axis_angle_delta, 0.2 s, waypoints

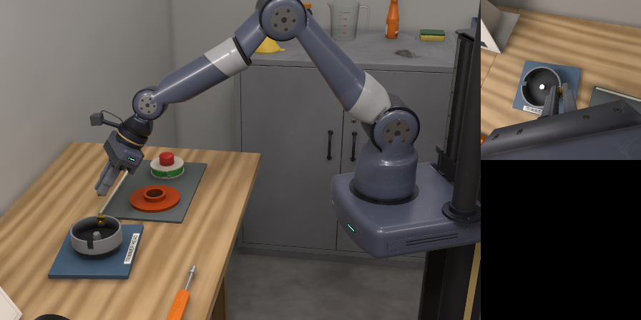R 717 -64 130, 56 6 -83, 16 -99 3, 10. Base. Camera 731 1311 864, -21 -87 -45, -97 24 -2

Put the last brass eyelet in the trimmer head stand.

position: 2.2 6.9 -0.6; rotation: 0.07 -0.12 -0.99 16.4; gripper: 0.1
base: 0.0 -0.1 0.0
